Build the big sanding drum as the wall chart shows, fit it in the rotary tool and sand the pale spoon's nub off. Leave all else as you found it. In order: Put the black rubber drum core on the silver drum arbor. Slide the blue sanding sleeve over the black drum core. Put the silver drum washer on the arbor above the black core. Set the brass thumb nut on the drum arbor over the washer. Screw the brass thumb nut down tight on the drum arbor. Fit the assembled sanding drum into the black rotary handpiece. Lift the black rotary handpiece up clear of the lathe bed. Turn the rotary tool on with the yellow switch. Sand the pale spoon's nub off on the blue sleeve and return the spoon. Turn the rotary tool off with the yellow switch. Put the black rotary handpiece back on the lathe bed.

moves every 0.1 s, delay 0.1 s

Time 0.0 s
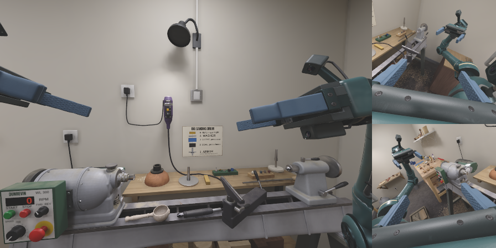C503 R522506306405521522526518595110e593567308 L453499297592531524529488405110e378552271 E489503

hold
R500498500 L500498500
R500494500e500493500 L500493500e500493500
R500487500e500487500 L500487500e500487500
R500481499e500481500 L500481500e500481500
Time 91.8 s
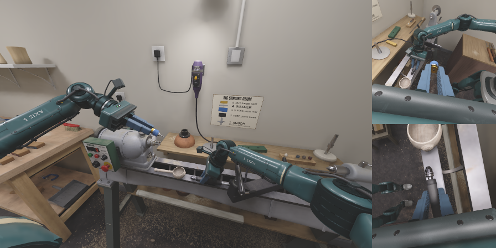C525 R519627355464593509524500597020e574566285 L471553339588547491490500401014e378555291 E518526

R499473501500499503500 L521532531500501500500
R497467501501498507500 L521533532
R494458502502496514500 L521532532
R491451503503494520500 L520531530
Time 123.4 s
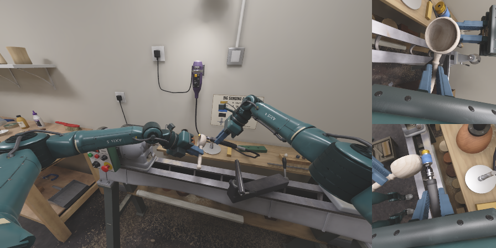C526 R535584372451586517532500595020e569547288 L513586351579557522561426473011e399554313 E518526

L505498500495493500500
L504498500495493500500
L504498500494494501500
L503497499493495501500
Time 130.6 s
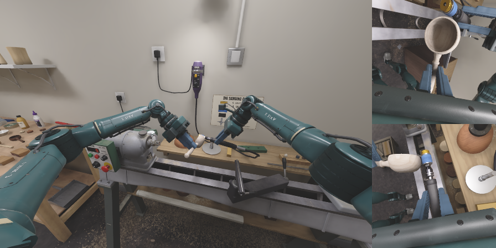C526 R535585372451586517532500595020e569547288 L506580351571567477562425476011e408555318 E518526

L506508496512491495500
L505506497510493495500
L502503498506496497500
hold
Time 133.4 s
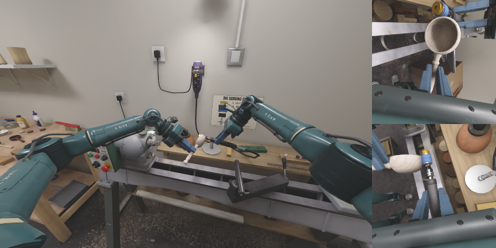C526 R535585372452586517532499595020e569547288 L505585353575564483550428452011e405559316 E518526

L498498496
L498499493499499500500
L501500492501495499500
L504501495502491498500
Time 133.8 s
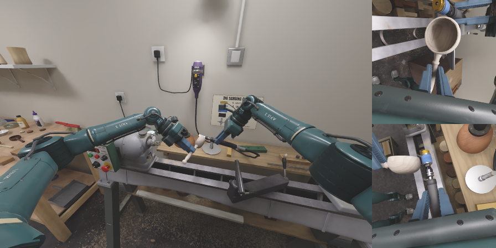C526 R535584372451586517532500595020e569547288 L505584351575564484551427454011e404559315 E518526

L506502496502490498500
L504502498501492499500e491494495
L502500499501495499500e496495498
L501499500
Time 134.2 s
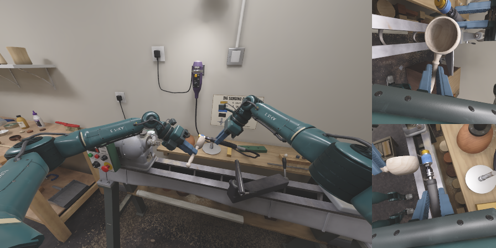C526 R535584372451586517532500595020e569547288 L506585350578562494555427459011e400557314 E518526

L500500499500500500500
hold
L500499500499500500500
L501496500494499502500
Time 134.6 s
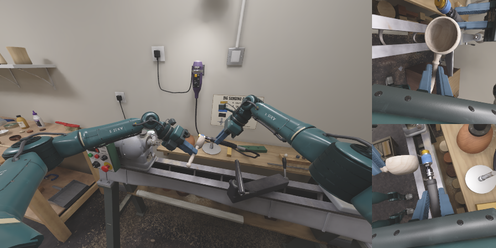C526 R535584372451586517532500595020e569547288 L506585350578562494555427460011e400557314 E518526

L502493500489498504500
L502491500485497506500
L502491500483496506500
L502490500483496506500
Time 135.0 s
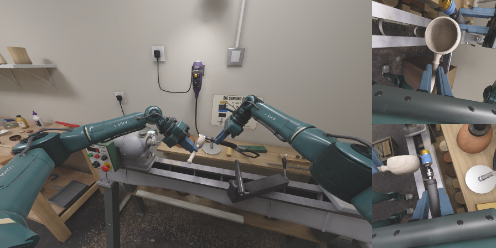C526 R535584372451586517532500595020e569547288 L507581350574566484562425478011e405555317 E518526

L502490500484496506500
L502490501486497506500
L502493502488498504500
L502496504493499502500
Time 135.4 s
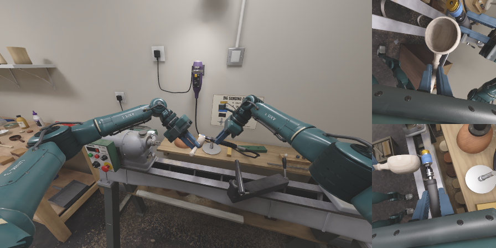C525 R535584372451586517532500595020e569547288 L508577350569567472569427496011e412552320 E518526

L502499504498499501500
L503500503502496500500
L505501500503494500500
L505502499504492500500
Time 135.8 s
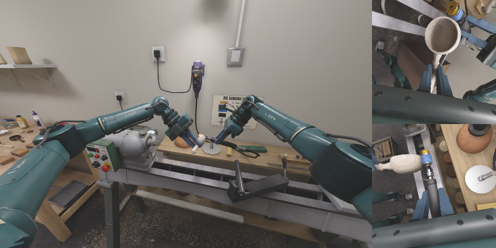C526 R535584372451586517532500595020e569547288 L510577351570567475569428500011e412552320 E518526

L505502499504492500500
L505502499504491499500
L506502499505491499500
L507502499505490500500
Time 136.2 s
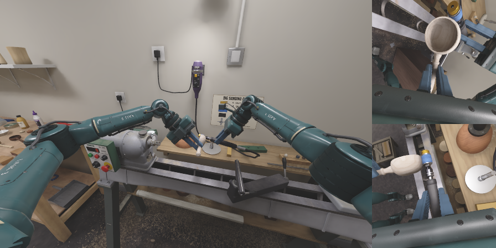C526 R535584372451586517532500595020e569547288 L512579350572568489569428505011e408551319 E518526

L508502499504490500500
L507502500503490500500
L505502500504492500500
L504503500506493500500
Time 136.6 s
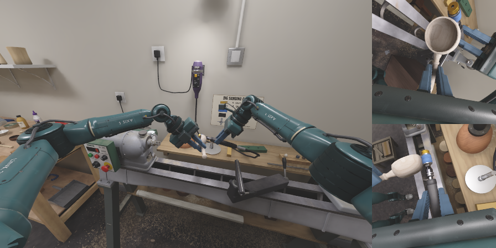C526 R535584372451586517532500595020e569547288 L515580350573569503568428511011e407550318 E518526

L504504500507495499500
L504504500507497498500
L502504499508498499500e497496498
L499503496506500499500
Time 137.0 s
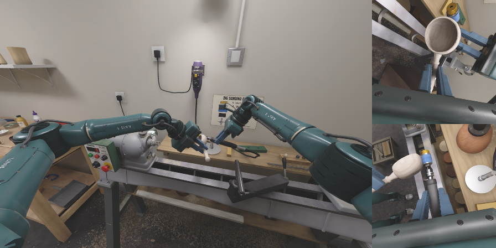C526 R535584372451586517532500595020e569547288 L516582350573566515566425507011e405549317 E518526

L495501493503503500500
L492502495502510500500
L489502498503516499500
L487502501504519499500
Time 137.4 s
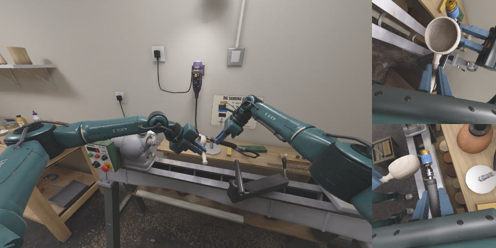C525 R535584372451586517532500595020e569547288 L513582348575565508566425495011e402550315 E518526

L486502501504519499500
L488501501503517499500
L491501501503513499500
L496501500502507500500
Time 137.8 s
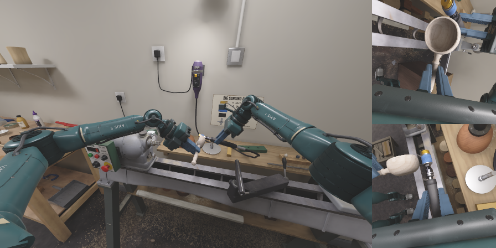C526 R535584372451586517532500595020e569547288 L508583349577564493561424475011e402554315 E518526

hold
hold
hold
L496498489498500501500
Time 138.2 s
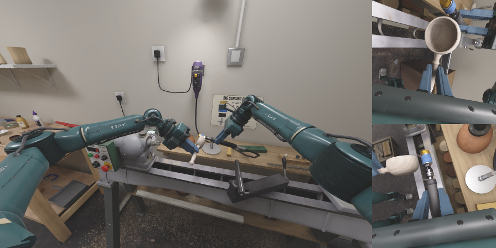C525 R535584372451586517532500595020e569547288 L508583349576564492560425474011e402554315 E518526

L491497479498500503500
L485501483505506507500
L482506492513514509500
L482509501518519510500
